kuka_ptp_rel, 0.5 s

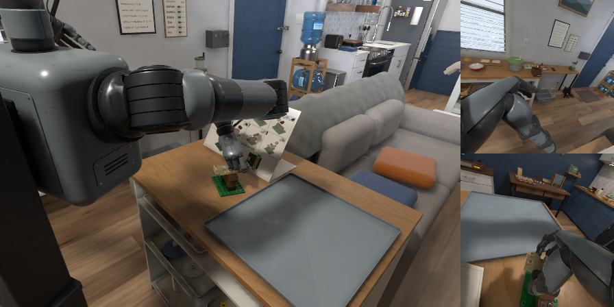R joints 72 42 -90 88 88 -104 -141, 531 -209 89, 20 -23 -95, -87 -49 -6, 16, tips 17 24 108, 26 68 109, 6 45 64, -13 42 57. L joints -28 78 64 134 -111 84 -73, 440 349 467, 66 -33 -67, -41 -91 5, 96, tips 17 13 122, 29 -106 123, 6 -107 125, -18 -107 121. Torso joints 755. Base. Camera -263 -501 617, 81 34 -48, 41 -91 4

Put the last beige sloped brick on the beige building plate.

R: PTP_REL {A1 3.53, A2 1.59, A3 -2.21, A4 2.14, A5 3.28, A6 0.65, A7 0.51}
R: GRIP(27.9)
R: SET_thumb({thumb_x -0.3, thumb_y -7.2, thumb_z 0.1})
R: SET_index({index_x 1.2, index_y 8.4, index_z 0.2})
R: SET_middle({middle_x 0.0, middle_y 0.5, middle_z 5.4})
R: SET_ring({ring_x -0.2, ring_y -0.7, ring_z 4.8})
L: PTP_REL {A1 -0.13, A2 -0.25, A3 -0.09, A4 0.20, A5 -0.18, A6 -0.13, A7 0.00}
SET_torso({t1 1.6})
